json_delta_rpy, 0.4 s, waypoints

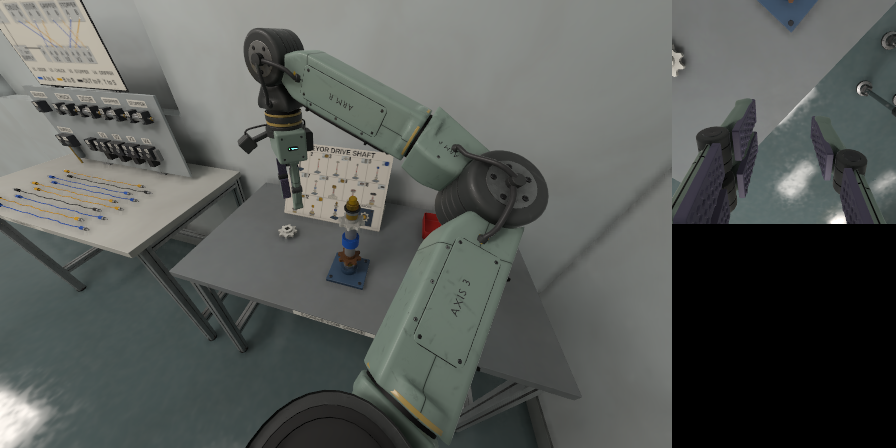R 668 56 332, 0 1 -100, -94 -33 0, 40. Base. Camera 241 -6 604, 76 -5 -65, -7 -100 0

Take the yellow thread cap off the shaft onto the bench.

{"arm": {"position": {"x": 41.1, "y": -138.6, "z": 5.8}, "rotation": {"roll": -0.5, "pitch": -0.1, "yaw": -24.0}}, "base": {"forward": -0.2, "left": 0.2, "turn_left": 0.0}}
